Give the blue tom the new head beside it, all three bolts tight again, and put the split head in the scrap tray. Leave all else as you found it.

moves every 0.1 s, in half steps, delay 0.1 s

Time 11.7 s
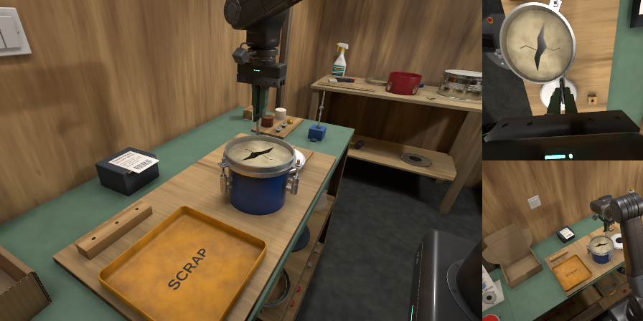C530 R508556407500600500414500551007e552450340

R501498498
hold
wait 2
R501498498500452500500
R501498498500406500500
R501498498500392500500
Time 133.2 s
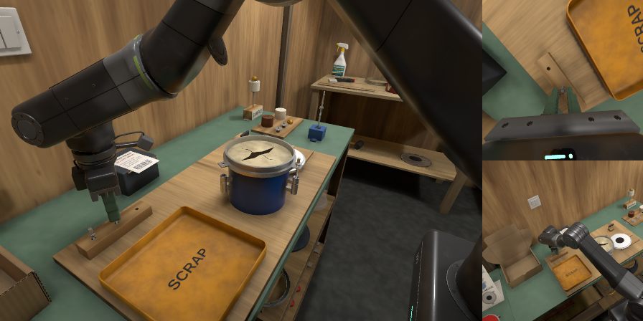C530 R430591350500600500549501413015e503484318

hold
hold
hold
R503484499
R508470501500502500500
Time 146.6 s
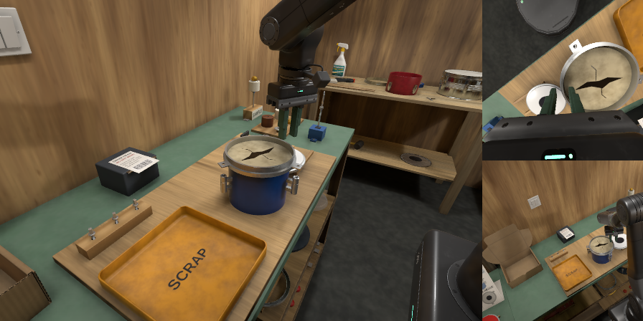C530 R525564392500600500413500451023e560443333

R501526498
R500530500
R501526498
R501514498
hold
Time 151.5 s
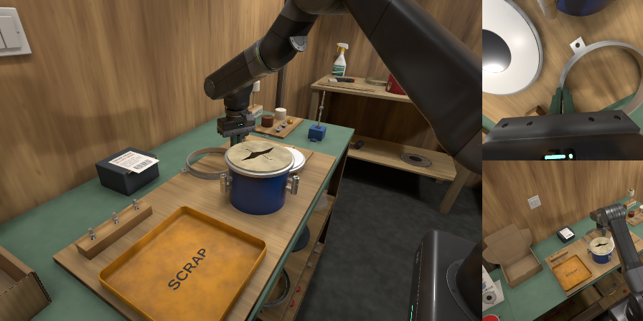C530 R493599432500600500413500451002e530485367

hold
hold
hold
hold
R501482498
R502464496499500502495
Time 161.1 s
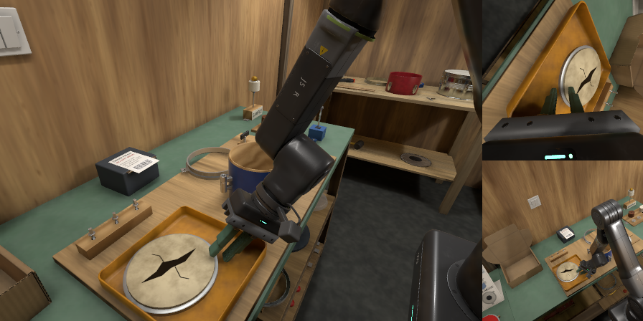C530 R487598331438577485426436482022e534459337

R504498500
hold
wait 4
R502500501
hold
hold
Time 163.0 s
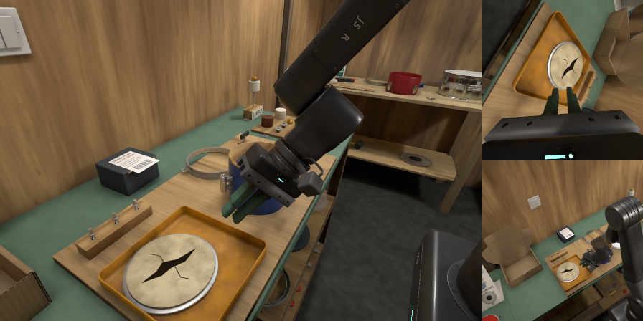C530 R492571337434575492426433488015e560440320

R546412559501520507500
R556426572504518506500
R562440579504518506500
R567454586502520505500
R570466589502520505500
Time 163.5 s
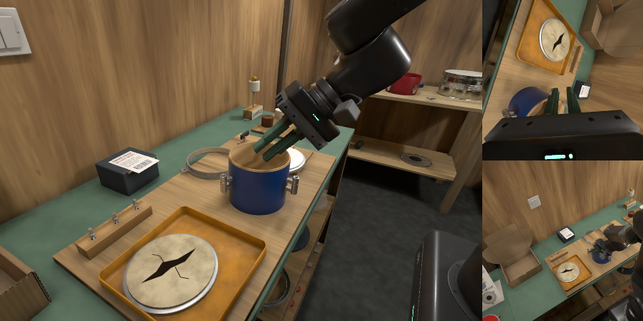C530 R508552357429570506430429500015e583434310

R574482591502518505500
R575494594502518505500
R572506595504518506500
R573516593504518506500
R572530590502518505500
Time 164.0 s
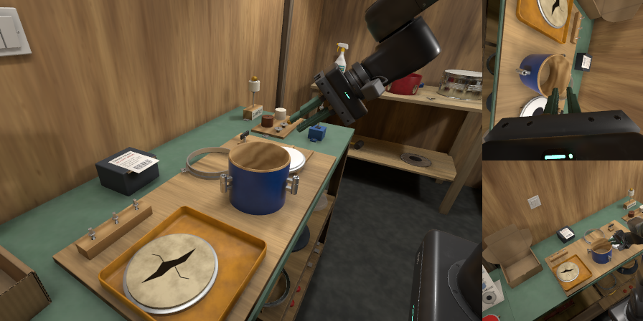C530 R526550380427566519434425509015e586434315

R569542587502520505500
R565556581502520505500
R561566575504518506500
R553578564504518506500
R544590554502520505500
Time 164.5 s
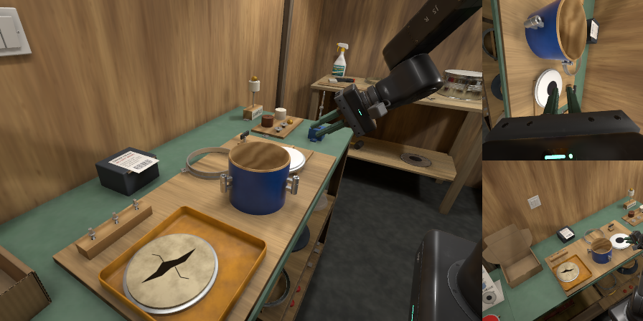C530 R545565403428561532441421519015e588441341

R533596538502518505500
R524594526502516505500
R513578514503514503500
R508556508503510503500
R504528502
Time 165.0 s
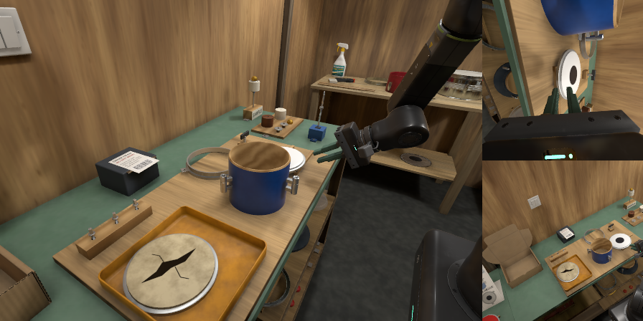C530 R552590412431557544449418526015e596463375

hold
hold
R499500497
hold
R498502499503500503500
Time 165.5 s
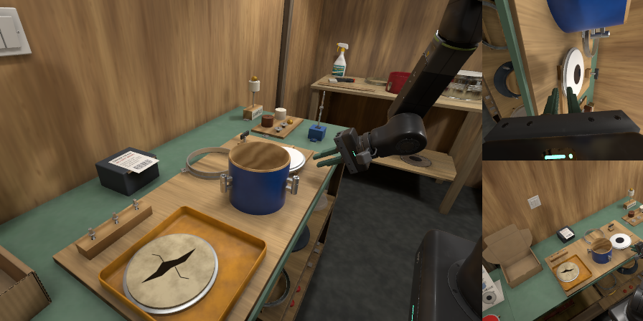C530 R552592412431557545449418526015e596464376

R498506499507500509500
R497512501512498518500
R494516504515498526500
R488518508518498529500
R481516509520498530500
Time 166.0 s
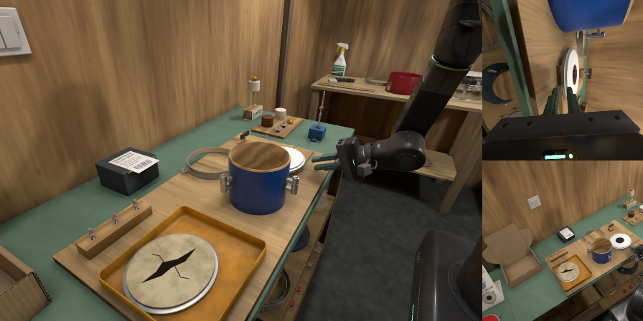C530 R550595413421537549465407515015e602479388

R481510509517500527500
R481504509513500521500
R483502508508498512500
R486502507
R487500505
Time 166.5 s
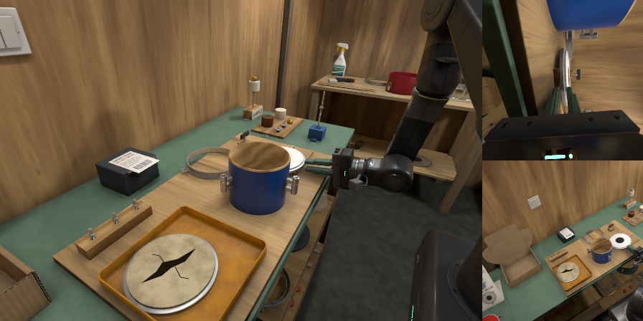C530 R546597416416520551481402506015e603492395

R487500505
R492500503
hold
hold
R499498497500500500485
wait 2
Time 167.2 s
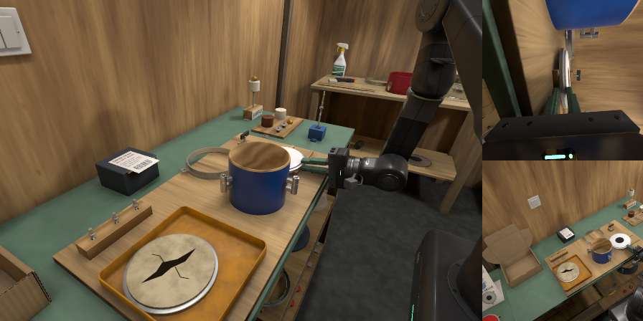C530 R543597417416520551481402506015e600492396

hold
hold
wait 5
R499500497
hold
hold
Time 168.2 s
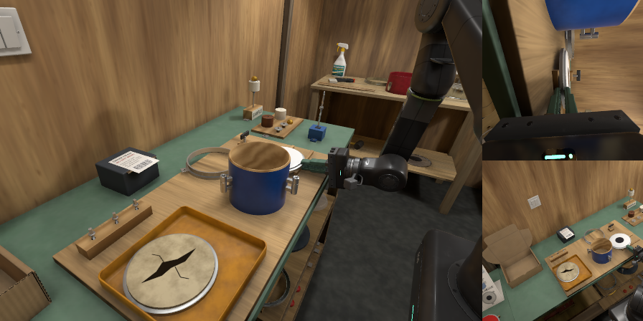C530 R543597417416519551481402506007e600492396

R499484497500500500500
R499466497
R499450497500498500500
R499436497501494503500
R498416495500490504500
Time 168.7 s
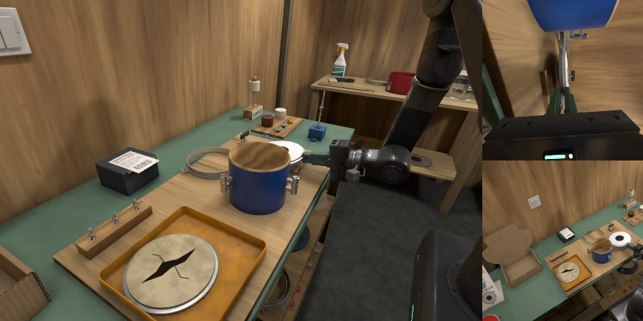C530 R543587417415519550481402506007e599482390

R495400491500488504500
R492394483502486505500
R488396473501482507500
R476410450500476509500
R466432427500474509500
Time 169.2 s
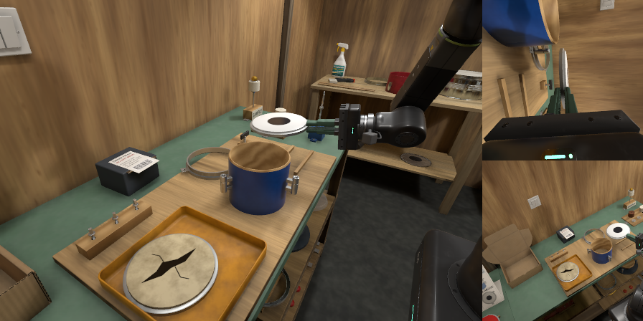C530 R540560410407514535486401503007e597459370

R458466412500474509500
R454496404500474509500
R455524407500474509500
R462542416500476509500
R473548441499480506500
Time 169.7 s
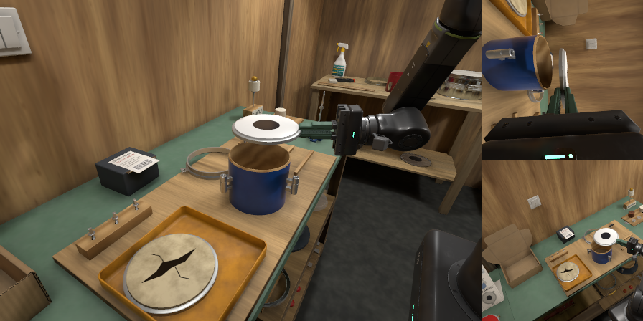C530 R529561386401507512493400500007e589462374

R485544465500484504500
R495526482
R499508493499498502500
hold
hold
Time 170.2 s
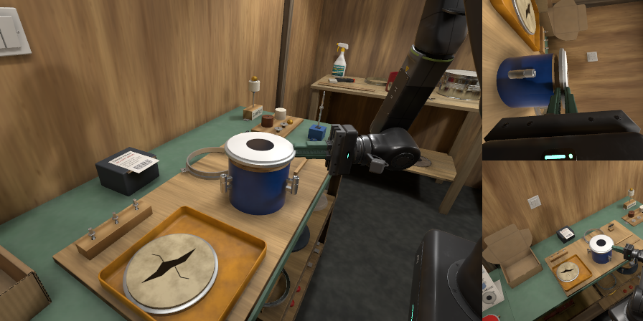C530 R527567381400504505496400501007e587470381

R500508500
R499516502501500498500
R499516502
R499512497
R499510497
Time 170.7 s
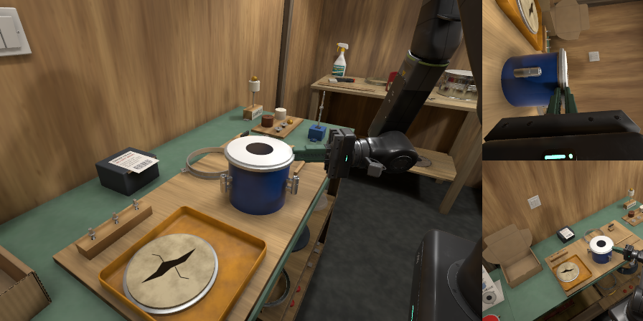C530 R527570382400505505495400500007e587472383

R499510497
R501512498
R501510498
R501506498
hold
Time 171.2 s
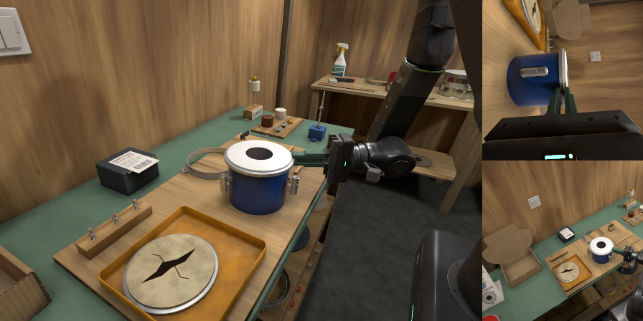C530 R527573382400504505496400500007e586476386

hold
R499500497500500500500
hold
hold
hold
R499498497500500500500
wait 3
R501500498500500500512
hold
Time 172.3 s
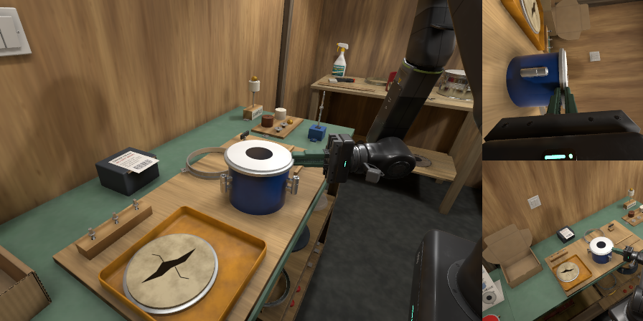C530 R527573382400504505496400500007e586476386

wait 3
R499498497
hold
hold
R503500497
R517500496501500498500
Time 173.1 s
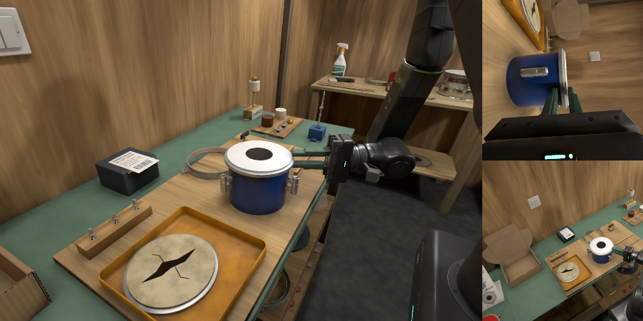C530 R527573382400504505496400501019e587476386

R528500497501498498505
R530494500496484494500
R527488503490468487500
R523480517488456477500
R521474533488448468500
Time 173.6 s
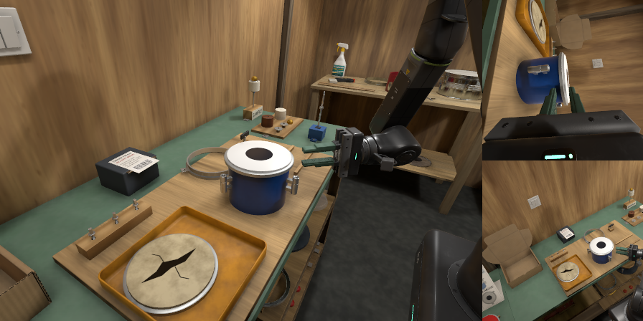C530 R534571384402514483485401504024e590469380

R509470550490448463500
R494468565492450457500
R476470577499454452500
R460474583506460450500
R443482582511466448500
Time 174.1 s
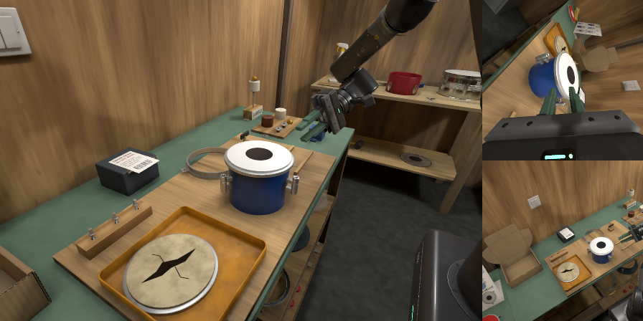C530 R532563402433548444446416493024e576464373

R434490578518472449500
R423500571525478452500
R415510566531482454500
R409524559537488455500
R409538550544492458500
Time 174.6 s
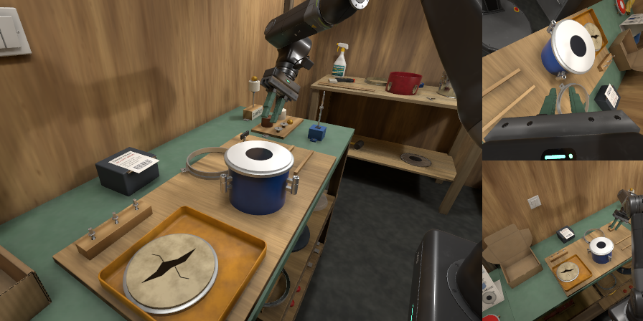C530 R510565423475583451419454464024e553472373

R415558540553496464500
R425576533557498470500
R447584523553500479500
R468584514545502487500
R484570506529502493500
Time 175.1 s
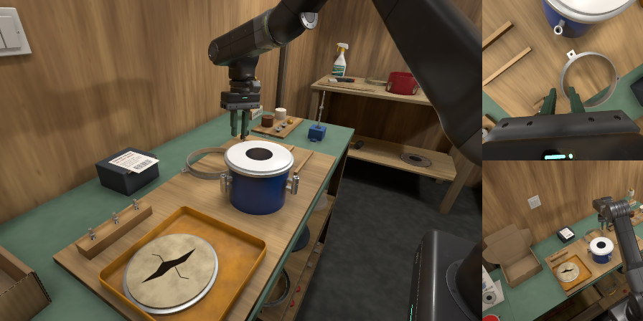C530 R494582431498600490413494452024e536478367

R493554501514500497500
R499532497
hold
hold
hold
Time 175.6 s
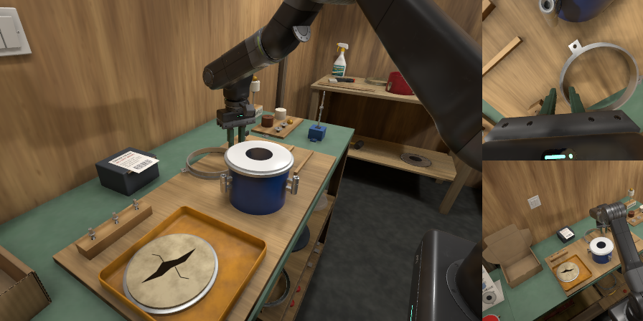C530 R493592432501600500412501452024e532481366

R501512498499502502500
R501526498
R503530499
R501526498
R501514498
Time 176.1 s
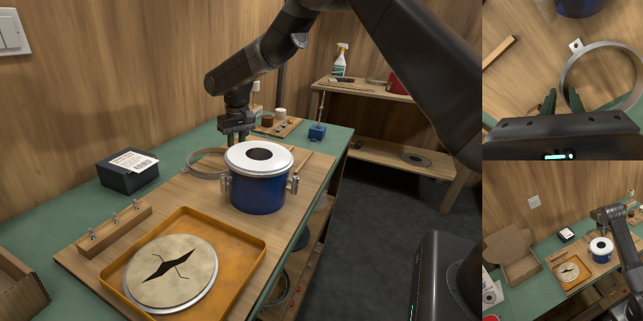C530 R493598432500600500412500452024e531485367

hold
hold
R501498498500500500476
hold
hold
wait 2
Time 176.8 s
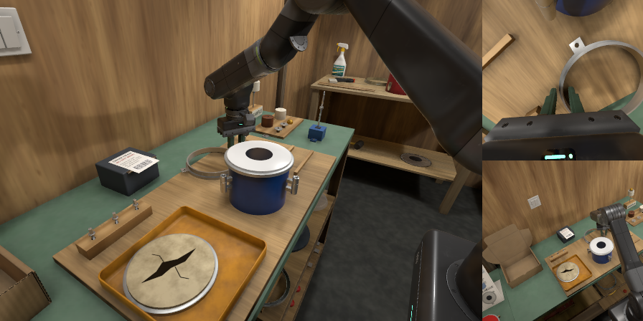C530 R493599432500600500412500452003e530485367

hold
hold
hold
R501478498
R501456498
R501432498502500501500
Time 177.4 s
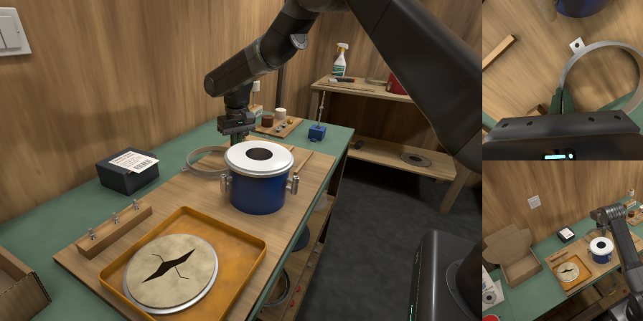C530 R493595432500600500412500452002e531483366

R501414498
R499396497
R502388496
R511390485
R524404469
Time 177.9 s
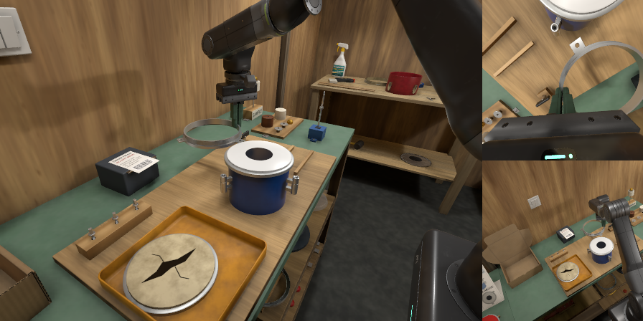C530 R493570431500600501412500452002e536472361

R544440445
R559476425
R565494415
R568498414
R567500416497498501500
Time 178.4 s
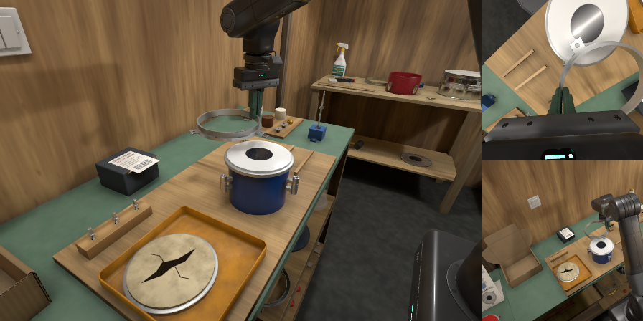C530 R507560414500600501412500452002e548455347

R564500417
R560502421
R554504432
R534518456
R515530480
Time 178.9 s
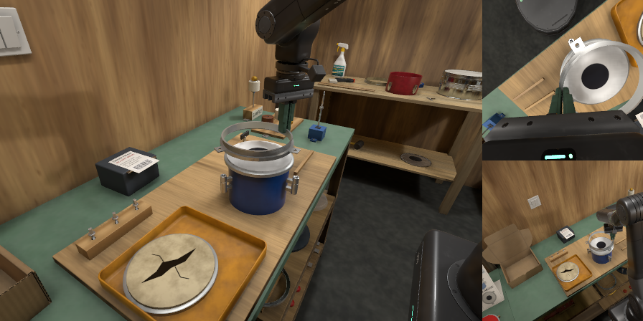C530 R524563393500600500413500452002e560443333

R502522494
R501506498
hold
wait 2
R501502498500498500500
R499508497499496502500
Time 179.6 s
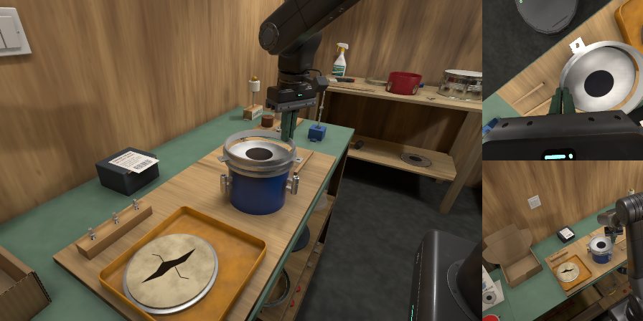C530 R524566392500600500412500452002e559444334

R499512497
R501512498
R501510498
R501510498
hold
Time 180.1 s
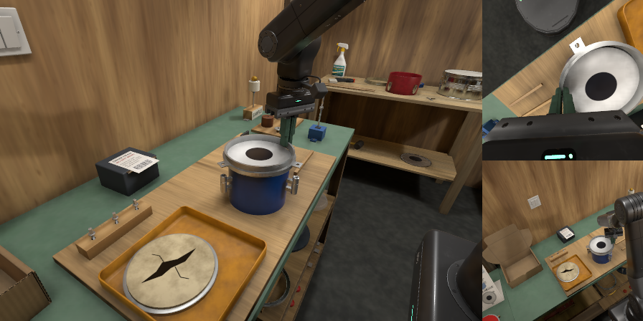C530 R524570392500600500413500450002e557446336

hold
hold
hold
R501500498501500498522
hold
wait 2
